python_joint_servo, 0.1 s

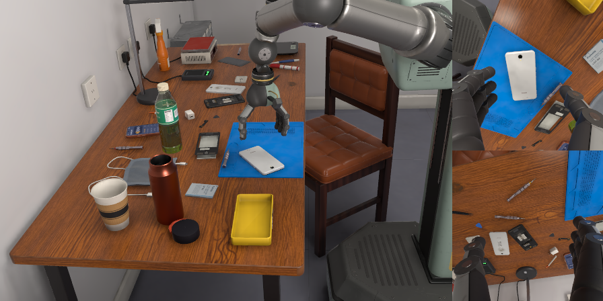R joints 132 57 -117 124 -81 14 74, 470 -290 214, 17 0 -99, 17 98 3, 126, tips 0 -75 145, 23 74 147, 0 74 147, -23 74 147. L joints 119 30 -120 115 -68 14 15, 488 148 126, 5 3 -100, 91 40 5, 97, tips 0 59 146, 23 -55 147, 0 -55 147, -23 -55 147. Torso joints 628. Base. Camera 443 1377 770, 11 -86 -49, -99 -8 -8
right.servo_j([2.305, 0.998, -2.044, 2.173, -1.415, 0.250, 1.299])
right.gripper.move(0.126)
right.move_thumb(0.000, -0.075, 0.145)
right.move_index(0.023, 0.074, 0.147)
right.move_middle(0.000, 0.074, 0.147)
right.move_ring(-0.023, 0.074, 0.147)
left.servo_j([2.078, 0.516, -2.091, 2.002, -1.181, 0.240, 0.269])
left.gripper.move(0.097)
left.move_thumb(0.000, 0.059, 0.146)
left.move_index(0.023, -0.055, 0.147)
left.move_middle(0.000, -0.055, 0.147)
left.move_ring(-0.023, -0.055, 0.147)
torso.move(0.628)
base.move(0.000, 0.000, 0.000)

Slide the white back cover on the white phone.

left.servo_j([1.999, 0.454, -2.083, 1.931, -1.152, 0.211, 0.337])
left.gripper.move(0.073)
left.move_thumb(0.000, 0.047, 0.146)
left.move_index(0.023, -0.049, 0.147)
left.move_middle(0.000, -0.049, 0.147)
left.move_ring(-0.023, -0.049, 0.147)
